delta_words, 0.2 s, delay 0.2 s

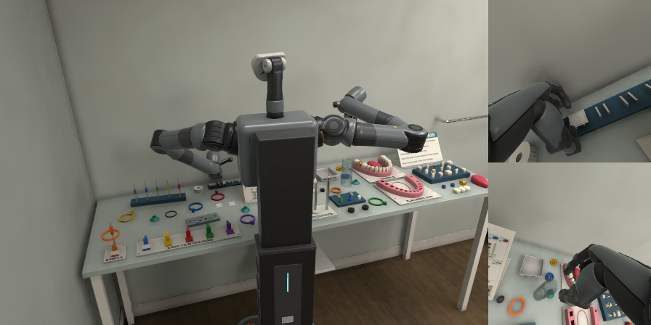R 484 572 1672, -1 100 0, 22 0 98, 17, tips 17 23 124, 26 69 125, 6 44 75, -13 40 67. L -176 872 1773, 16 98 8, 36 2 -93, 21, tips 17 -20 108, 26 -72 109, 6 -44 75, -13 -40 66. Base. Camera 1754, -2 40 92, 100 4 0

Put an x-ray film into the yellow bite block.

R right 0 close 1t500499500i500499500m500500500r500500500 L right 1 up 8 near 1 tipaway 0 open 1t500500500i500500500m500500499r500500500 B500500500
